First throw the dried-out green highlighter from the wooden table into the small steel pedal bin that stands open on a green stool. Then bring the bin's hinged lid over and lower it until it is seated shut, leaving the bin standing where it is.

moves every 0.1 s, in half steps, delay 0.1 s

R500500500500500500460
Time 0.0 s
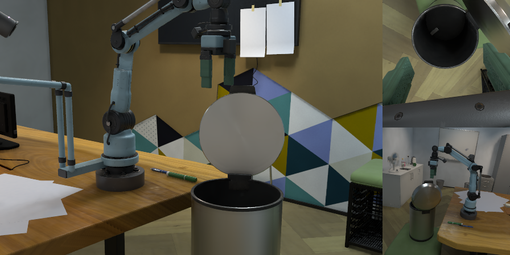C511 R518531552500600500563500578094

R493500513500500500460
R484502532500500500460
R470506560
R458512582
R452522595500500500460
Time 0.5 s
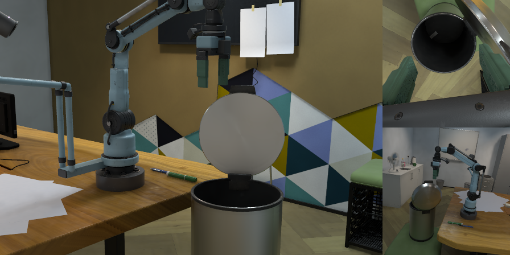C511 R515532560500600500563500578077

R451532599500500500466
R455544597
R460556592
R465570587502498500500
R471578580
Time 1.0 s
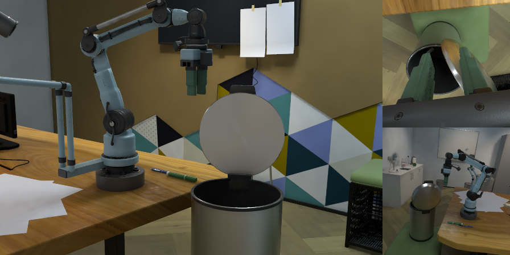C511 R504542583500600499563501578036

R478588573
R483594566
R485598560
R485600556
R488602553
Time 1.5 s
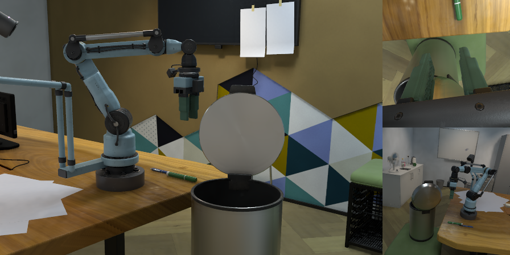C511 R499564600500600499562500578036

R491604549
R492604543
R493606537
R493592527
R495570515
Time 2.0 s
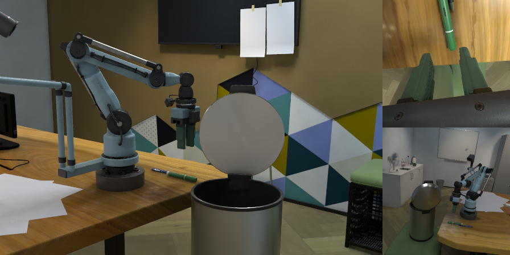C511 R497590611500600499562500578036

R499542506
hold
R500504500
hold
hold
R500526502500498500500
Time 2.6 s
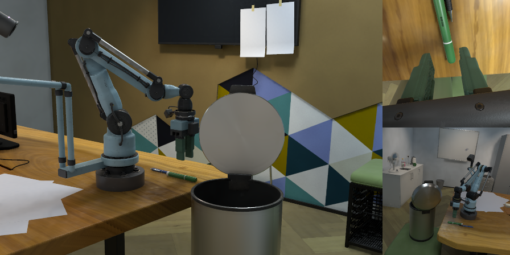C511 R496598612500600500562500578036

R500552502
R499572504500496500500
R500574502
R498562502
R498544500
